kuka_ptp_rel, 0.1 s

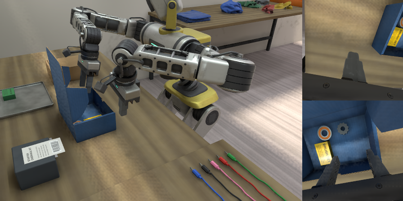R joints 105 26 -93 110 89 -87 84, 419 -48 123, 25 0 -97, 0 -100 0, 56. L joints 122 63 -108 111 114 -88 47, 393 246 161, 0 -18 -98, 0 -98 18, 0. Torso joints 285. Base. Camera 680 871 607, -46 -73 -51, -85 53 1

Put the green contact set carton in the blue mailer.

R: PTP_REL {A1 0.31, A2 4.03, A3 0.29, A4 3.57, A5 0.33, A6 -0.76, A7 -0.65}
R: GRIP(61.0)
